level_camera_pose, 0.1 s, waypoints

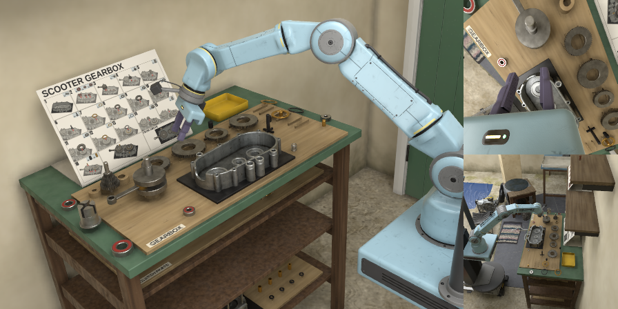R -196 657 1302, -48 87 -12, -38 -9 92, 38. Camera 847, -4 50 87, 100 8 0
R451664575452587488462491592038

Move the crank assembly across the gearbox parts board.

R441667573448585488473497596038
